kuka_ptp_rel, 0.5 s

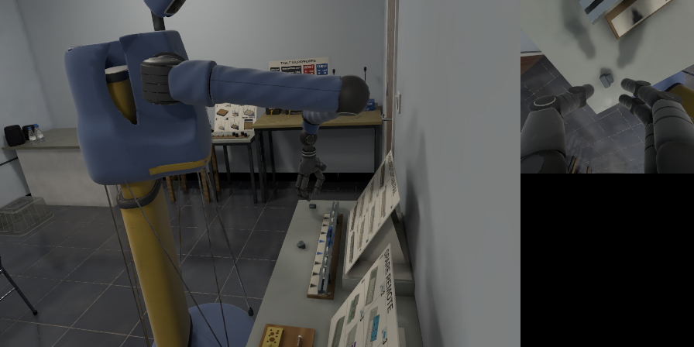R joints 82 16 -110 110 -70 -15 -30, 573 57 76, 0 3 -100, -84 -55 -2, 44, tips 0 -34 176, 15 32 178, -15 32 178. Torso joints 837. Base. Camera 273 -1456 798, 5 93 -37, 99 -9 -10

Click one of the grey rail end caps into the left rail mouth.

PTP_REL {A1 -4.03, A2 4.19, A3 4.77, A4 0.97, A5 0.90, A6 -2.71, A7 36.63}
GRIP(43.6)
